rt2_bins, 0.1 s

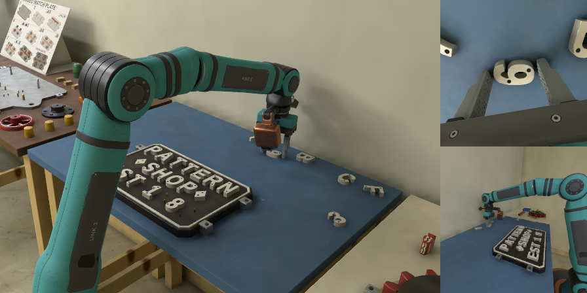R 736 -303 14, 0 0 -100, -11 -99 0, 58. Camera -517 -557 652, 85 29 -44, 34 -94 4

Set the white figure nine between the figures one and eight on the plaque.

0 128 128 128 127 128 128 163
